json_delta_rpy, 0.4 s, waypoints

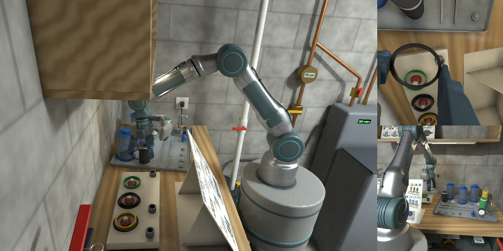R 542 211 131, -18 -3 -98, -98 -9 18, 83. Base. Camera 51 1014 720, 34 -84 -42, -91 -40 7

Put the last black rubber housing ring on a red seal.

{"arm": {"position": {"x": -9.6, "y": 83.3, "z": -45.0}, "rotation": {"roll": 0.6, "pitch": 0.8, "yaw": -0.2}, "grip": 0.88}, "base": {"forward": 0.4, "left": 0.3, "turn_left": 0.0}}
